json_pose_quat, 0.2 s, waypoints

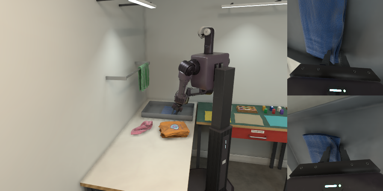R 590 -172 830, 30 24 -92, -72 -58 -39, 31. L 466 -18 829, 31 25 -92, -72 -58 -39, 28. Base. Camera -1022 1405 1713, 78 -55 -31, -58 -81 -4
{"right": {"position": [0.590, -0.172, 0.830], "rotation": [0.180, -0.884, 0.423, -0.086], "gripper": 0.031}, "left": {"position": [0.466, -0.018, 0.829], "rotation": [0.181, -0.883, 0.423, -0.088], "gripper": 0.028}, "base": [0.000, 0.000, 0.000]}

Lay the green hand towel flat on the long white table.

{"right": {"position": [0.581, -0.180, 0.831], "rotation": [0.181, -0.884, 0.421, -0.090], "gripper": 0.032}, "left": {"position": [0.456, -0.025, 0.830], "rotation": [0.181, -0.884, 0.422, -0.085]}, "base": [0.000, 0.001, 0.000]}
